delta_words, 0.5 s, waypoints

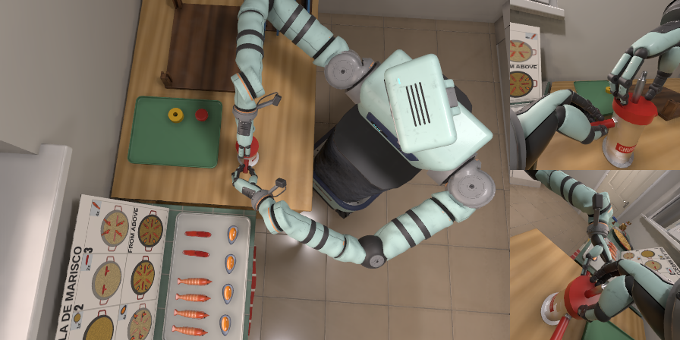R -24 919 274, 0 100 1, -19 1 -98, 41, tips 12 12 104, 20 66 105, 5 67 105. L -30 965 211, 3 62 79, 100 4 -7, 7, tips 13 -28 104, 18 -47 105, 3 -49 105. Base. Camera 1067, 0 98 21, 100 0 0

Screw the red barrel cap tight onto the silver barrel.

R left 1 down 5 near 1 cw 67 close 1t501500501i500500500m500500501 L left 1 down 1 tipaway 0 close 7t500488496i499506498m501508496 B500500500
